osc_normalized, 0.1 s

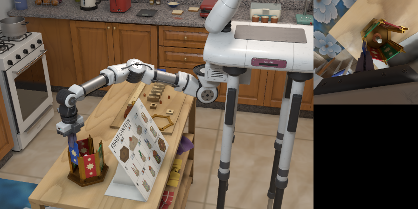R 752 422 206, 1 0 -100, -41 -91 0, 3. Base. Camera 53 1685 1181, 22 -84 -49, -97 -24 -2

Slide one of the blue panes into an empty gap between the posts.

[0.000, -0.002, -0.090, 0.000, 0.000, 0.000, 1.00, 0.000, 0.000, 0.000]
